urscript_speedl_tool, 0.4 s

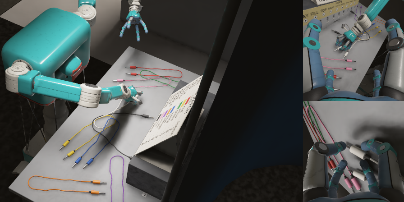R 102 1488 1354, 43 71 57, -87 50 4, 40, tips 0 -27 123, 27 0 123, 0 27 123, -27 0 123. L 61 1215 1554, 4 39 -92, -43 -83 -37, 126, tips 0 73 123, 73 0 123, 0 -73 123, -73 0 123. Base. Camera 1513, 10 74 66, 99 -13 0

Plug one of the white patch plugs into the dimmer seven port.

speedl(in_tool([0.002, 0.000, 0.001, 0.01, 0.01, 0.01]), a=5) # right
rq_move(209) # right
set_thumb([0.000, 0.023, 0.000]) # right
set_index([-0.027, 0.000, -0.001]) # right
set_middle([0.000, -0.029, -0.001]) # right
set_ring([0.023, 0.000, 0.000]) # right
speedl(in_tool([0.000, 0.000, 0.000, 0.00, 0.00, 0.00]), a=5) # left
rq_move(0) # left
set_thumb([0.000, 0.000, 0.000]) # left
set_index([0.000, 0.000, 0.000]) # left
set_middle([0.000, 0.000, 0.000]) # left
set_ring([0.000, 0.000, 0.000]) # left
set_base([0.000, 0.000, 0.000])
